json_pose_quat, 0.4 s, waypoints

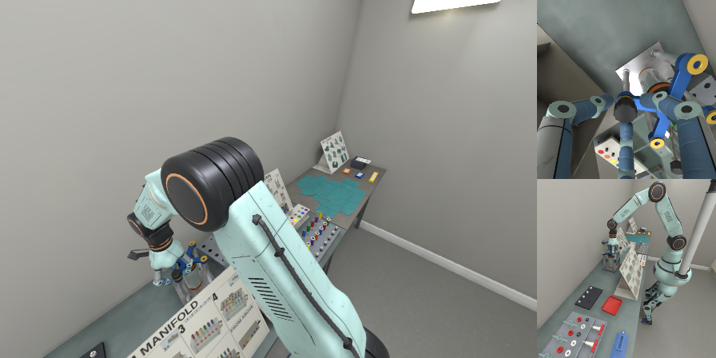R 492 97 214, 0 0 -100, 38 -92 0, 39, tips 0 -27 146, 24 14 146, -24 14 147. Base. Camera 29 143 804, 57 -63 -53, -74 -67 0
{"arm": {"position": [0.492, 0.097, 0.214], "rotation": [0.001, -0.981, -0.194, -0.002], "gripper": 0.039, "thumb": [0.000, -0.027, 0.146], "index": [0.024, 0.014, 0.146], "middle": [-0.024, 0.014, 0.147]}, "base": [0.000, 0.000, 0.000]}

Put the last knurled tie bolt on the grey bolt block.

{"arm": {"rotation": [0.000, -0.968, 0.251, -0.001], "index": [0.023, 0.013, 0.147]}}
